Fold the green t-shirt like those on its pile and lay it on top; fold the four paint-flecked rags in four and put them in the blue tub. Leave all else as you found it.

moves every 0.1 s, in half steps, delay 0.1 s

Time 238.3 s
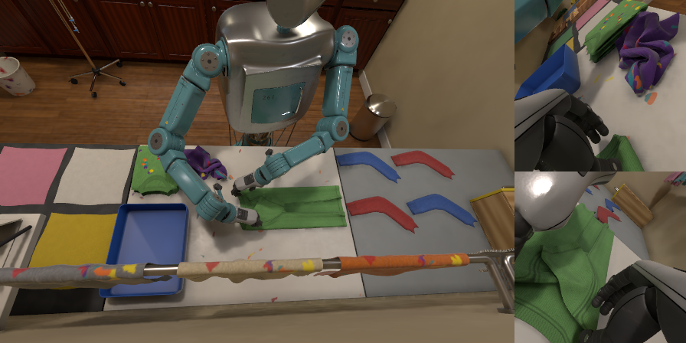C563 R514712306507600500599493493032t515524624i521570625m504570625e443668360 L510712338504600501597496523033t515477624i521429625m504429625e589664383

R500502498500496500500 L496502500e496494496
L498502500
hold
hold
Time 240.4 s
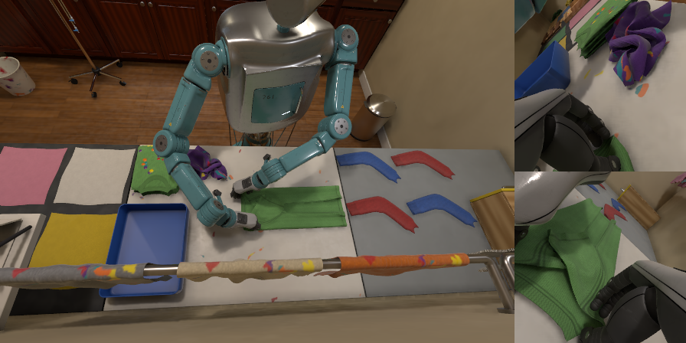C563 R515720305507600499600493495021t515528625i521563626m504564625e446670360 L510720338504600500598496521021t515473624i521437625m504437625e590660381

R508508500t500505500i500494500m500496501 L506506500t500497500i500505500m500505500
R508508500t500505500i500495500m500496500 L508506500t500497500i500505500m500505500
R506508500t500505500i500495500m500496501 L508506500t500497501i500506500m500505500
R506508500t500506500i500495500m500496501 L508506500t500497501i500506500m500505500
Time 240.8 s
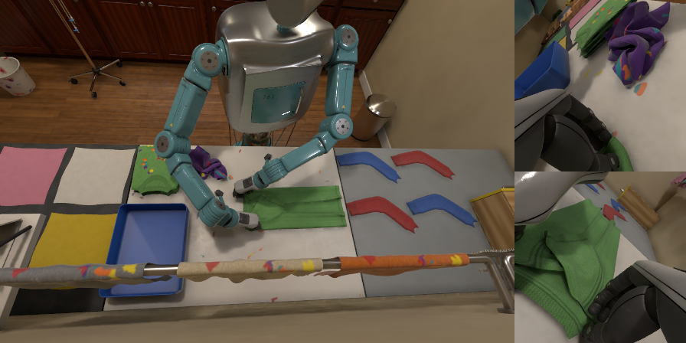C563 R516720305507600499600493495010t515532625i521557625m504557625e447671360 L511720338504600500598496521013t515470624i521442626m504443626e591660381

R506508500t500506500i500495500m500496501 L508506500t500496501i500507500m500505500
R506508500t500507499i500494499m500496500 Lt500494500i500507499m500506500
R504508500t500508499i500494499m500495500 L506508500t500493499i500508498m500506499
Rt500503499i500494499 Lt500492499i500507498m500507499
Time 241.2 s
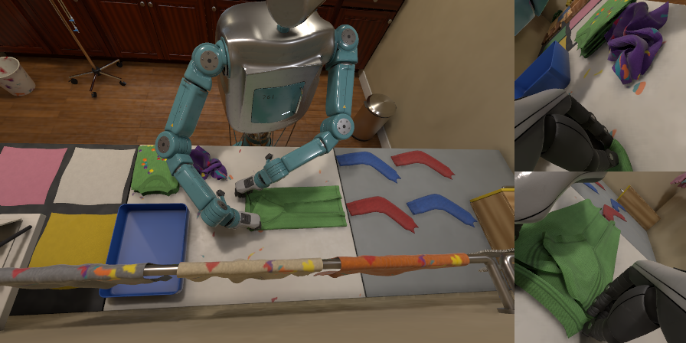C563 R518719305507600499600493495003t515535626i521552626m504552625e447671360 L512720338504600500598496521005t515467625i521447626m504447626e592660381

Rm500495500 Lt500491498m500504498
R500510500t500513497i499495498m500498499 Lt502478492i498515494m501508496
Rt502527491i498487494m500495497 Lt504466485i497523489m501512493
Rt504538483i498480489m500491494 Lt505463482i497526487m501513493
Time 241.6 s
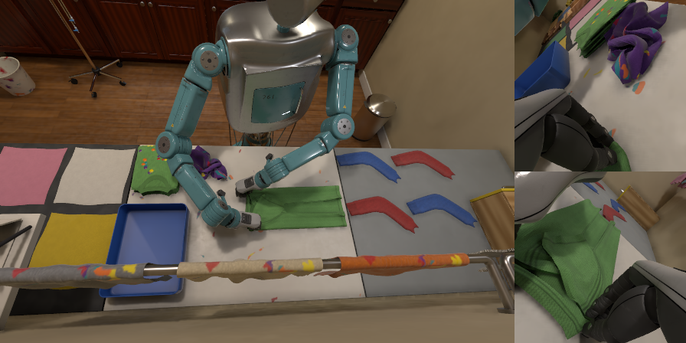C563 R518719305507600499600493495000t515535626i521551626m504550625e448671360 L512720338504600500598496521000t514464625i520449626m504450626e592660381

Rt505540480i498476488m501489494
hold
Lt505463482m501513493
hold
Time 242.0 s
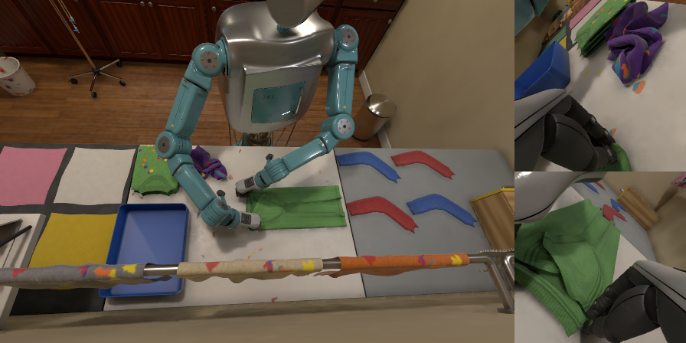C563 R518719305507600499600493495000t516536626i521550626m508549624e448671359 L512720338504600500598496521000t515464625i522450626m505450626e592660381

hold
Li496525487
R502502500 L504500500502500502500
R506488500500500502500 L508486502
R510472500500500504500 L512470502500500504500
R514460500 L516458503498500506500
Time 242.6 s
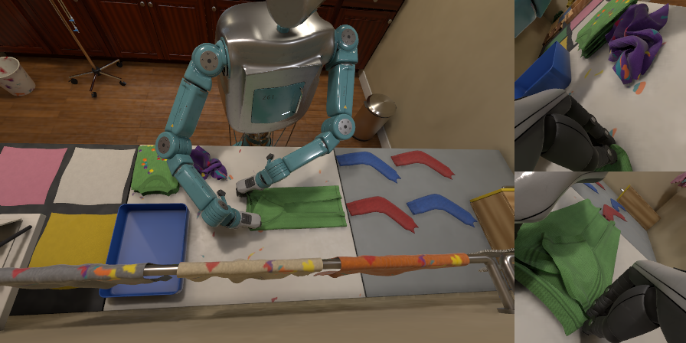C563 R518718305506600499600494495000t516536626i521550626m508549625e448670359 L513718338503600501598497521000t515464625i522450626m505451626e595660380

R518454501500500504500 L520452503498500508500e540480493
R522454501500500504500 L524452501500500508500e544476493
R526454503502500504500 L530454501500500508500e546480498
R532454503502500504500 L534454503500500508500
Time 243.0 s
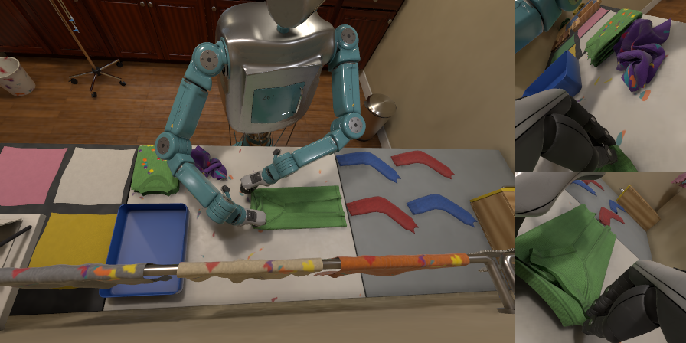C563 R522709305504600499600496495000t516536626i521550626m508549625e449667355 L517708338497600499598503521000t515464625i522450626m505451626e604656380

R536456501500500504500 L540456503498502508500
R540458503500500504500 L544458503498502508500
R544462503500502504500 L548460504500502510500
R546464504500502504500 L550464504500502510500
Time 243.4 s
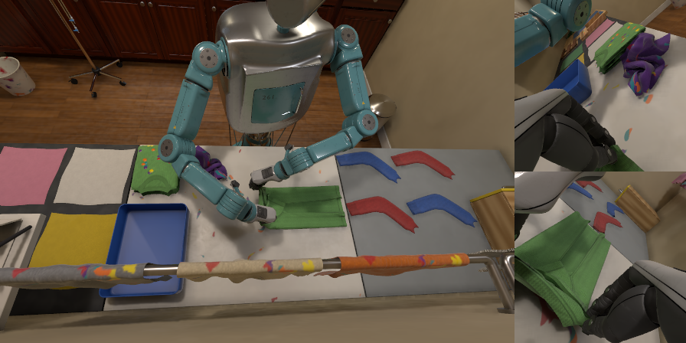C563 R530699306501600500600499495000t516536626i521550626m508549624e455664351 L525699339491600498598509520000t515464625i522450626m505451626e615654382

R548468504500500504500 L550468504500502508500
R546474504500500504500 L548472502498504506500
R542478503500502504500 L546478502500504506500
R538482503 L542484503500502506500
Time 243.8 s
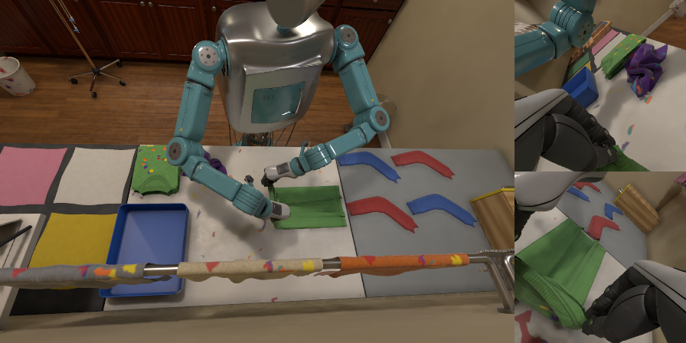C563 R539693306497600500600502494000t516536626i521550626m508549624e463662347 L535692340485599497597515518000t515464625i522450626m505451626e624653386

R530488503 L530490503
R514496500
hold
L498500500
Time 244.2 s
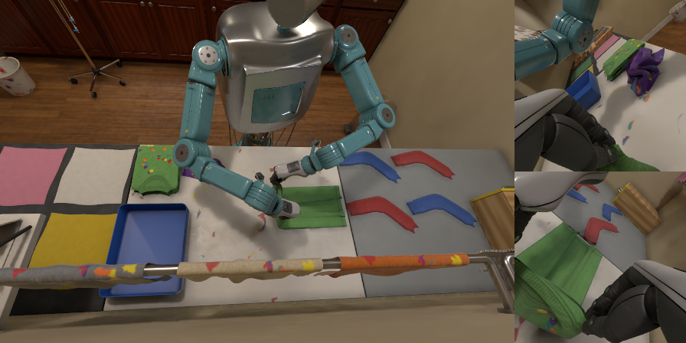C563 R544691307497600500600503493000t516536626i521550626m508549624e466661346 L540690340483599497597517517000t515464625i522450626m505451626e628653388

hold
hold
L500500500
B502507500
B505521500
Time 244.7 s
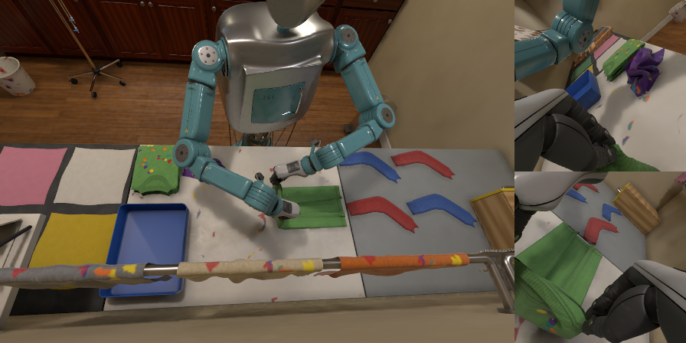C563 R544691307497600500600503493000t516536626i521550626m508549624e467661346 L540690340483599497597517517000t515464625i522450626m505451626e628653387

R504500500502500502500 B509536500
L508500500500500502500 B512545499
B512547499
B511541500
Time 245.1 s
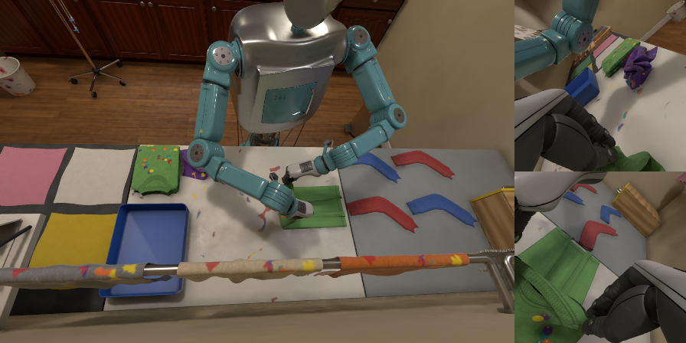C563 R561691308496600501600504493000t516536626i521550626m508549624e486661347 L557690341483598497597517517000t515464625i522450626m505451626e647653388

B508529500
B503513500
hold
hold
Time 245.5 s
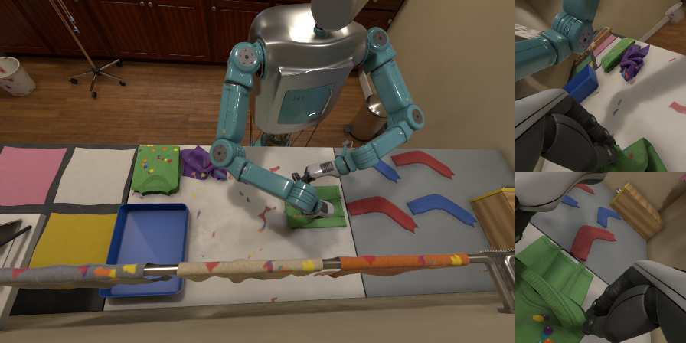C563 R572691308496600501600504493000t516536626i521550626m508549624e494661347 L568690341483598497597518517000t515464625i522450626m505451626e655654389

hold
hold
R502500500
hold
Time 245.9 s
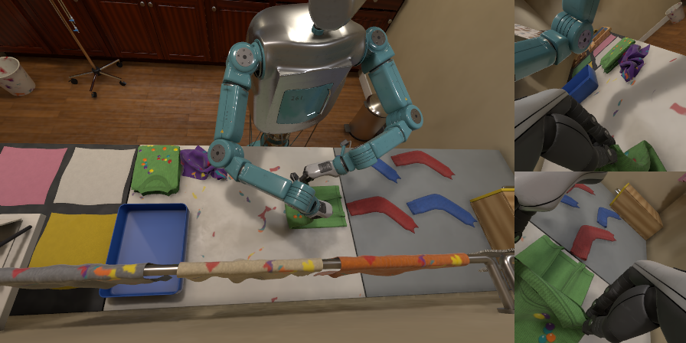C563 R571691308496600501600504493000t516536626i521550626m508549624e493661347 L567690341483598497597517517000t515464625i522450626m505451626e655653389

hold
hold
hold
hold
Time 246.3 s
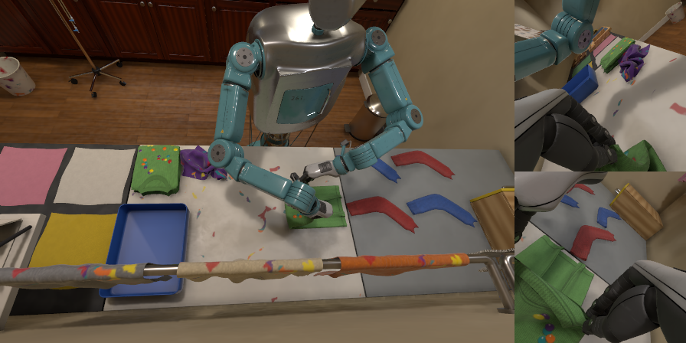C563 R571691308496600500600504493000t516536626i521550626m508549624e494661347 L567690341483598497597517517000t515464625i522450626m505451626e655653389

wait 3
R512502500500500502500 L512502500500500502500
R524502503 L526502503500502506500
R536504503500502504500 L538506503498502508500
R538506501500502506500 L540508503498502508500
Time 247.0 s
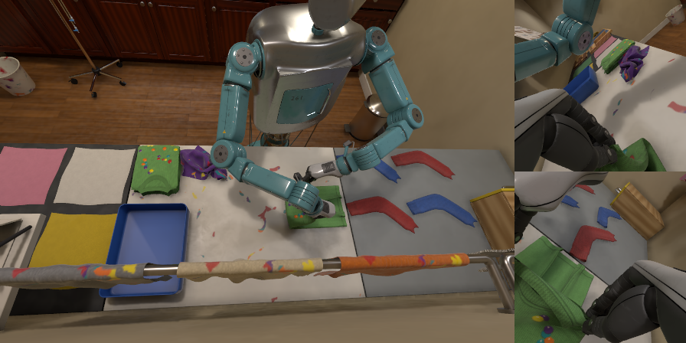C563 R575691308495600501600505493000t516536626i521550626m508549624e498660347 L572691342480598496596521516000t515464625i522450626m505451626e658655392

R542510501500502506500 L544510503500502508500
R544512503500502506500 L546512504500502510500
R546514504500502506500 L548518504500502510500
R546516504500502506500 L548518504498502510500
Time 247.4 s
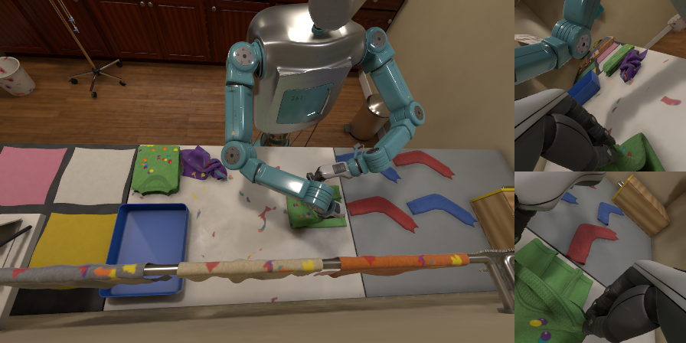C563 R584694309490600501599510491000t516536626i521550626m508549624e507659346 L581693342473596496595527515000t515464625i522451625m505451626e664658398

R544518503500502506500 L548520506498502512500t505463482
R542520503500502506500 L548524506498502512500
R542524501500502506500 L546528504500502512500
R540528501500504506500 L544530503500502512500
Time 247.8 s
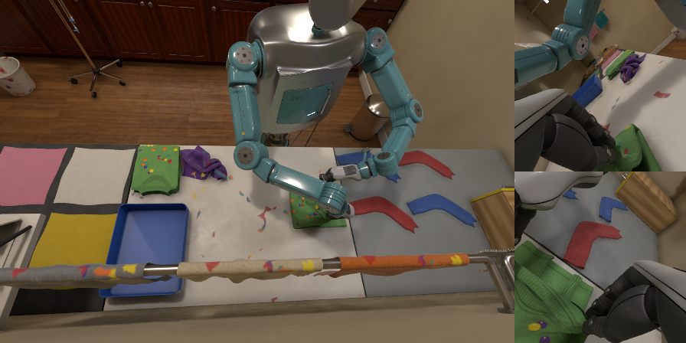C563 R593698310486599501598515490000t516536626i521550626m508549624e517658347 L590698343465593495593536513000t515464625i522451625m505451626e667663406

R536530503500504508500 L542532503500502510500
R534532503500502508500 L538534503498500510500
R532534503500502506500 L536538503498500510500
R530536503502502504500 L532540503498502510500e499514516
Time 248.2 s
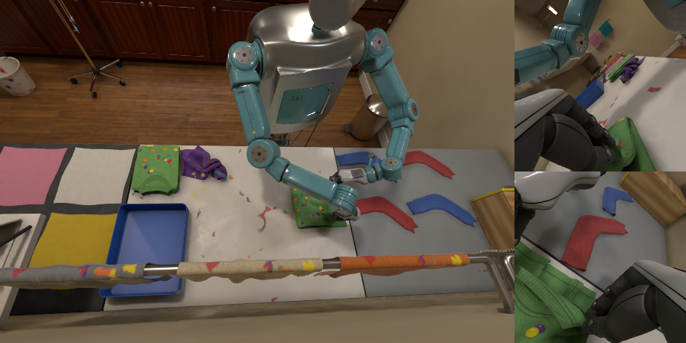C563 R600705310480598502597520488000t516536626i521550626m508549624e527656349 L598705344457590494589543512000t514464625i522451625m505451626e668667411

R526536501500502504500e540488507 L528538501500502508500
R522534501500502506500e538482507 L524534501500500508500
R518532501e536486507 L520532503500500508500
R516526503500500502500e532488509 L518528503
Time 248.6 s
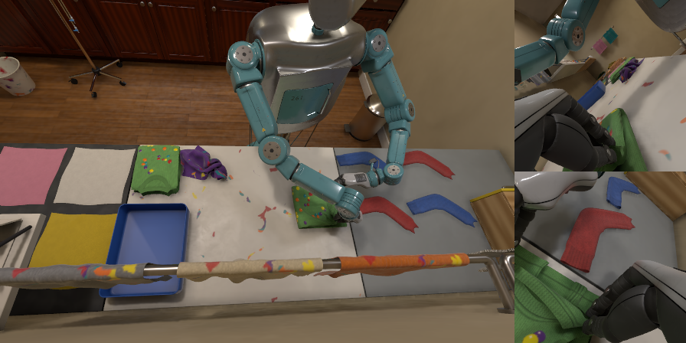C563 R605712311477597503596523487000t516536626i521550626m508549624e535654351 L603712344452587494587549511000t514464625i522451625m505451626e667670413

R508516500500500502500e520492507 L510516500500500502500
hold
hold
L500500500
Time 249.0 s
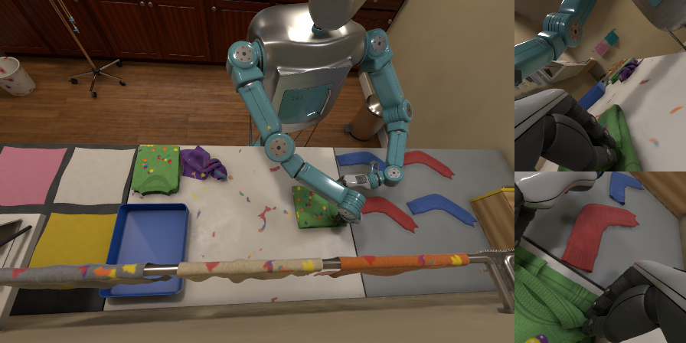C563 R606714311476597503596524487000t516536626i521550626m508549624e537652352 L604714344451587494586550511000t514464625i522451625m505451626e666671413

R500500500
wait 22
R502500500500502496500 L504500500500500498500
R504500500500502494500t503534484i498482490m497493495 L506500502500502496500t504469485i497519490m500509494
R504500500498502494500t500515493i499497497m497503499e486502494 L506500502500502494500t502486494i499503497m499497497
